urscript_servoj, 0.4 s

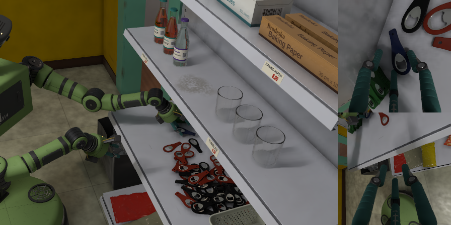R joints 82 30 -76 92 -91 52 3, 572 39 808, 30 68 -67, 85 -51 -14, 35. L joints 65 10 9 44 -18 -74 172, 728 418 734, 50 37 -79, 20 -93 -31, 56. Torso joints 492. Camera 1148 -1091 1896, -25 78 -57, 93 37 9
servoj([1.4243, 0.5309, -1.3291, 1.6089, -1.5910, 0.9037, 0.0507]) # right
rq_move(169) # right
servoj([1.1295, 0.1744, 0.1486, 0.7724, -0.3165, -1.2898, 3.0049]) # left
rq_move(115) # left
set_torso([0.492])

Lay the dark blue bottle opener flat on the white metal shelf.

servoj([1.1060, 0.1723, 0.1518, 0.7809, -0.3159, -1.2756, 3.0092]) # left
rq_move(130) # left
